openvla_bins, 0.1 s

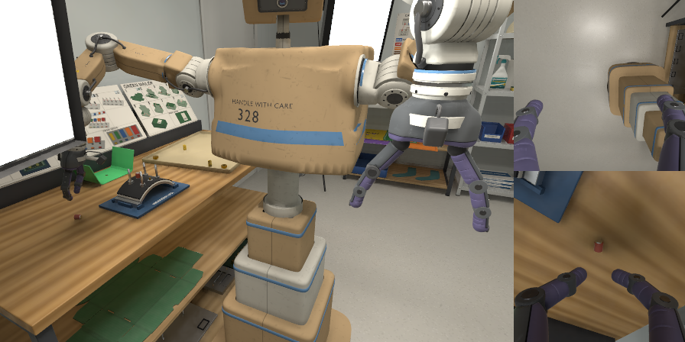R -557 66 895, -24 90 36, 9 39 -92, 27, tips 0 -22 146, 0 22 146. L 210 51 393, 2 92 38, -90 -15 41, 126, tips 0 75 146, 0 -74 147. Base. Camera 485, -2 -93 -38

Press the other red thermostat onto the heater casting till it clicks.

128 139 133 127 126 137 56 128 128 128 128 128 128 128 128 128 128 128 128 255 128 128 128 128 128 128 128 128 128
